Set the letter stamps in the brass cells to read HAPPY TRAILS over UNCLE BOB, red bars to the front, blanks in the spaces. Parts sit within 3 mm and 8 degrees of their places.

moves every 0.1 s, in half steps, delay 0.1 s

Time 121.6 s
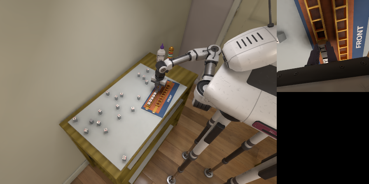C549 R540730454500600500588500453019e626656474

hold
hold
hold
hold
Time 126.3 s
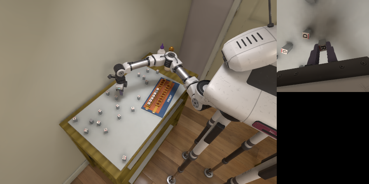C549 R472724443500600500511500599019e559666472

R576470518499464499500
R596484523499454499500e588498531
R609490526500448500500e605500531
R615496529501446499500e612506526
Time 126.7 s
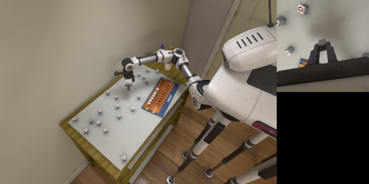C549 R490718448499600500482500598019e578665479

R615498529500444497500e613512519
R613500527500444497500e617514512
R614500526499444499500
R616502527499444499500
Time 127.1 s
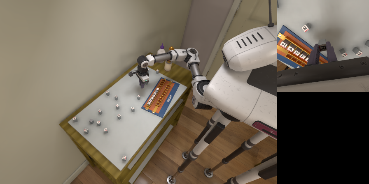C549 R515717453499600500444499583019e603669481

R613506527500446497500
R597512524501454499500e607526481
R577516519500462500500e585520478
R553516513499474499500e559520483
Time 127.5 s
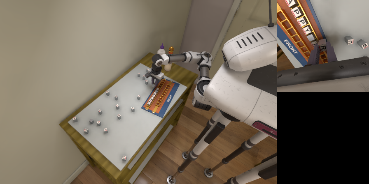C549 R535718458500600500420500559019e622674479

R533514508499484499500
R514508505500492500500
hold
R500500500
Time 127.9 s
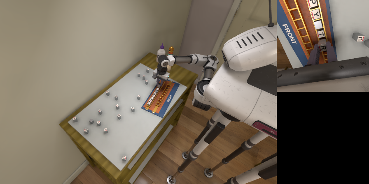C549 R544721460500600500412500547019e631677476

hold
R500502500
R500510500
R501518499
R500520500
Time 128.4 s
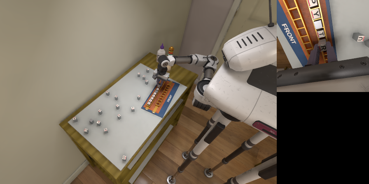C549 R544722460500600500412500547019e631678476

R500520500
R500520500
R500518500
R500514500
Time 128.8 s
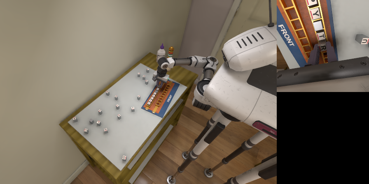C549 R544727460500600500412500547019e631680476

R500514500
R500512500
R500508500501500499514
hold
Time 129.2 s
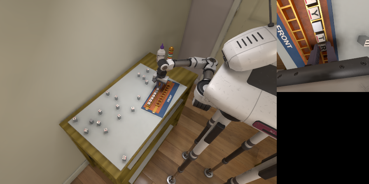C549 R544730460500600500412500547019e631682476

R500502500500500500500
hold
hold
hold
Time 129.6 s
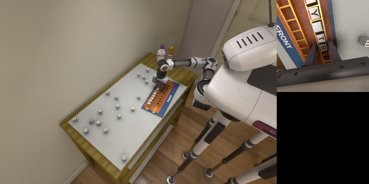C549 R544730460500600500412500547033e631682476

R500496500
R500484500
R499470501
R489466509500496500500e490476505
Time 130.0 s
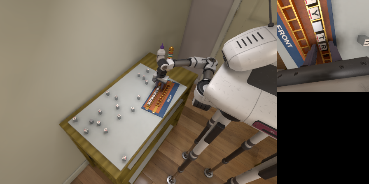C549 R544727460500600500412500547033e631681476

R480468519500492500500
R463476537500486500500
R448488550500480500500
R435494562500474500500
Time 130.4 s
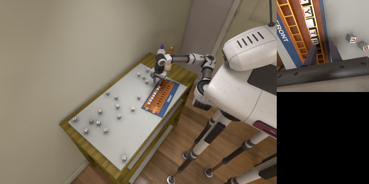C549 R536722468500600500408500538033e624678478

R428496570500472500500e434490516
R424498574501470501500
R424498577501470501500
R423502576501470501500
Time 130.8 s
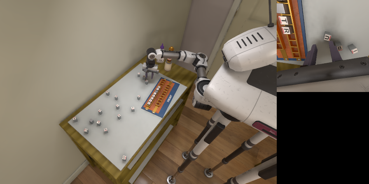C549 R520721483500600499401500517033e608677482

R424506574503470500500e420496505
R435512565503474500500e434494502
R449514553501478501500e446500500
R463516537501486501500e463506499
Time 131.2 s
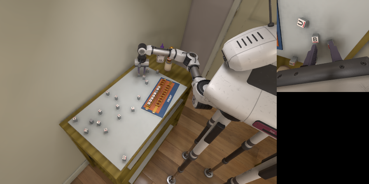C549 R506723497501600499400501497033e593677482

R477516522501492501500
R489510512
hold
hold
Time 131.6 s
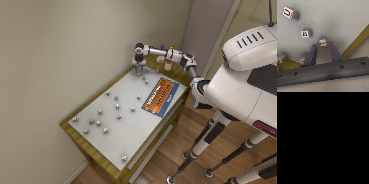C549 R503725501500600499400500494033e590678482

hold
R500510500
R500520500
R500526500
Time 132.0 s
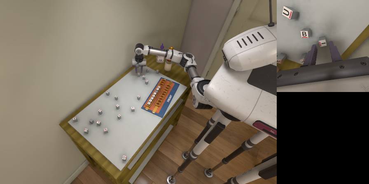C549 R503727501500600500400500494033e590679482

R500524500
R500520500
R500514500500500500467
hold
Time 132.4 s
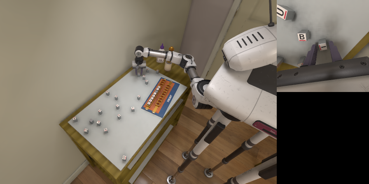C549 R503732501500600500400500494033e590681482

R500502500
hold
hold
hold
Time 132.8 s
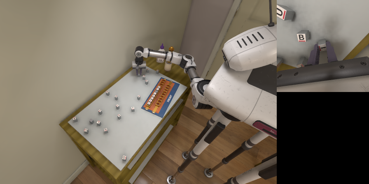C549 R503732501500600500400500494019e590682482

R500498500
R500484500
R501468499
R514448491500504500500e513468501
R530440482500510500500e531464501
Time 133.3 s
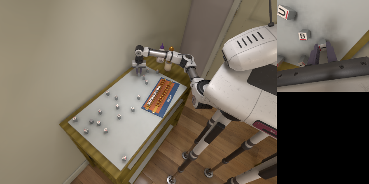C549 R503729500500600500400500494019e590680482

R554450468500518500500e554474500
R573470456500524500500e576490499
R592484443499532499500e595500494
R605492436497536500500e606502488
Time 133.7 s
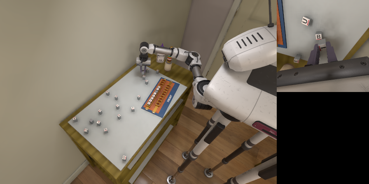C549 R514718494500600501400500506019e602675482

R612498431499538499500e611500479
R610502433499538499500e613472468
R596510442499532499500e600470464
R579514453497526500500e578492468
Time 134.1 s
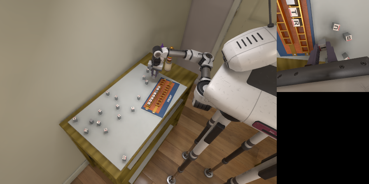C549 R540718478500600501407499536019e631671475

R552516467497518500500e553508478
R532516480499512499500e532506486
R514510491
R504502498500502500500
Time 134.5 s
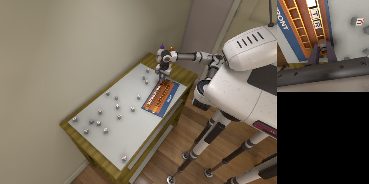C549 R549721472500600500411500546019e638672472

hold
R500500500
R500502500
R500510500
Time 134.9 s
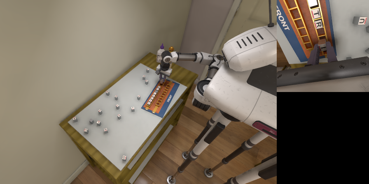C549 R550721471500600500412500547019e639672472

R500518500
R500522500
R500522500
R500520500
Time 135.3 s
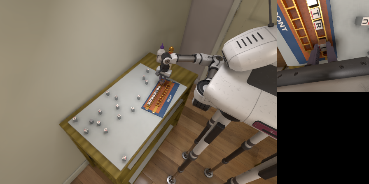C549 R550726471500600500412500547019e639675472

R500516500
R500514500
R500514500
R500512500
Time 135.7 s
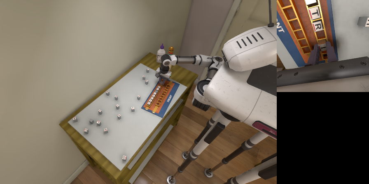C549 R550729471500600500412500547019e639677472

R500508500500500500514
R500504500
hold
hold
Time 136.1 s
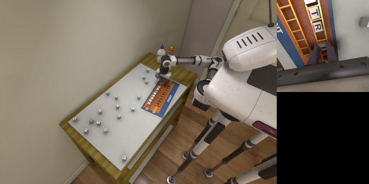C549 R550730471500600500412500547020e639677472

hold
hold
R500496500
R500484500
R499470501500502500500
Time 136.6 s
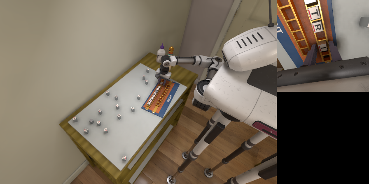C549 R550730471500600500412500547033e639677472

R495466506500510500500e493476502
R491468513500522500500e489474503
R485476522500538500500e485476505
R480486533500554500500e479484508
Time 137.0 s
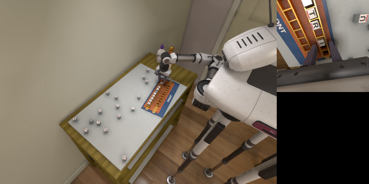C549 R549723473500600500416500554033e638673472

R475494542500568500500e475484510
R470496548500576500500e468482511
R468498550500580500500e468484511
R468498550500582500500e465486511
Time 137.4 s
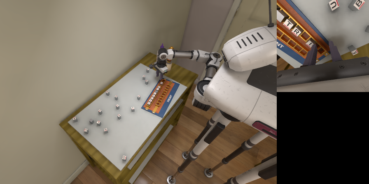C549 R543721483500600500458500591033e631668475

R468500550500582500500e465490511
R468500550501582501500e464488510
R468500550501580501500e465488509
R470500548500580500500e462490509
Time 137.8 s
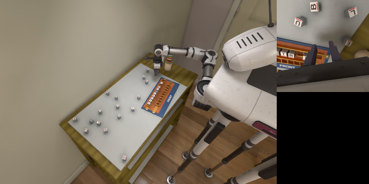C549 R536721494500600500518500598033e623666477

R470500548500582500500e462492509
R468500550501582501500e464492507
R468502550501582501500e458494508
R470504548500580500500e459496506
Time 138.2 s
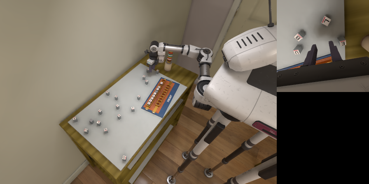C549 R529721504500600500571500570033e614664479

R474510541500568500500e462500506
R477514534501556501500e471506506
R485516522501538501500e480506504
R491514513500522500500
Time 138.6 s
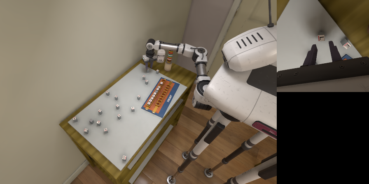C549 R524723513500600500596500529033e607665480

R496508507500510500500
hold
hold
hold
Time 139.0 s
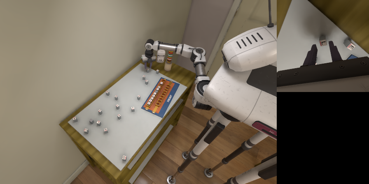C549 R523725514500600499598500522033e606666481

R500510500
R500522500
R500528500
R500526500
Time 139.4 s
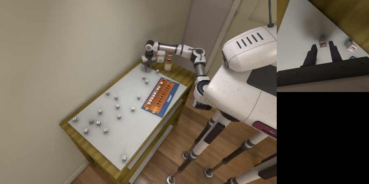C549 R523729514500600500597500522033e606668481

R500520500
R500514500500500500467
R500508500
hold
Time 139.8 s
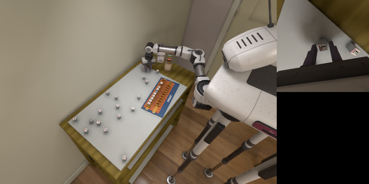C549 R523732514500600499598500522033e606669481

hold
hold
hold
R500496500
R500484500
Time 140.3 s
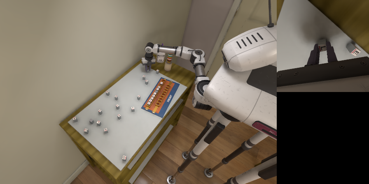C549 R523732514500600500597500522019e606670481

R501468499
R505448494500490500500e504470496
R508438488500478500500e508466494
R516450479500462500500e520474493
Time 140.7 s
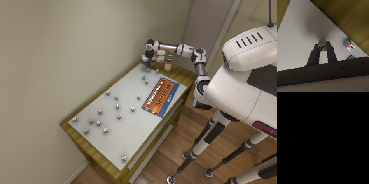C549 R524722513500600500595500530019e608664480

R523470472500446500500e531488493
R530484465500432500500e539496493
R534490460500424500500e542500492
R536494457500420497500
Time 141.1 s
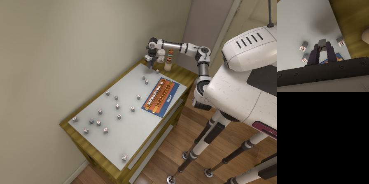C549 R530717505499600500571500571019e616663479

R535498456499418499500
R535500456499418499500e543512491
R535500459500420500500e542510490
R536500457500420500500e541508488
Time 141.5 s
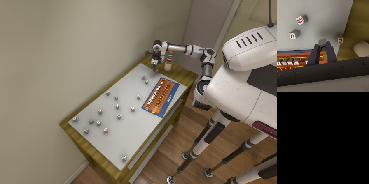C549 R538717496500600500517500599019e625665477

R535500456499418499500e541512488
R533500457499418499500e538514488
R533500457500418500500e539516487
R536502457500418500500e533518487
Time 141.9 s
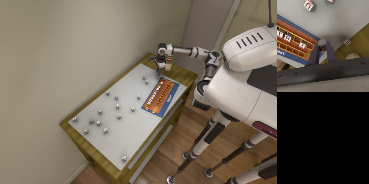C549 R545717487500600500457500590019e633668474

R535506459499420499500e536520487
R530510465499432499500e529520489
R523514472500444500500e522520491
R516516479500462500500e518514492
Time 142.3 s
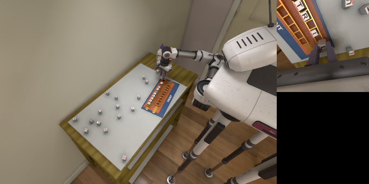C549 R551719479500600500417500557019e640673471

R509514487500478500500e510510495
R505508494500490500500
R501502499500496500500
hold
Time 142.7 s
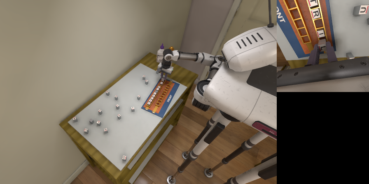C549 R553721477500600500412500547019e642674471

hold
R500510500
R500520500
R500522500
R499520501
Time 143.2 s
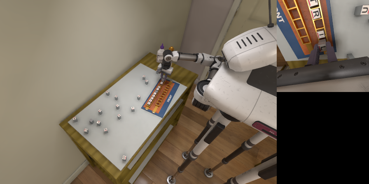C549 R553724477500600500412500547019e642676471

R500518500
R500516500
R500516500
R500514500
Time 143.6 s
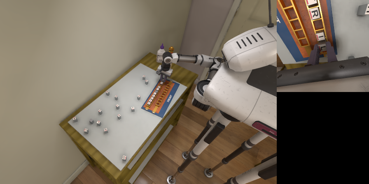C549 R553728477500600500412500547019e642678471

R500510500
R500508500500500500514
hold
hold
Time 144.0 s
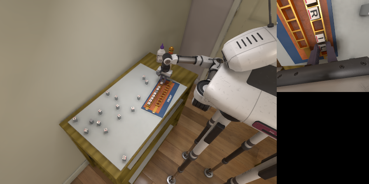C549 R553730477500600500412500547019e642679471

R500500500
hold
hold
R500498500
R500484500
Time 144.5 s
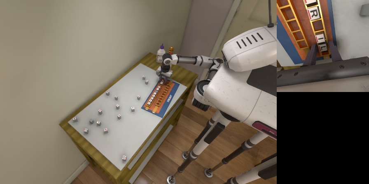C549 R553730477500600500412500547033e642679471

R499470499
R491466489500504500500e492472503
R479468475500508500500e478472509
R461478456500516500500e461482519
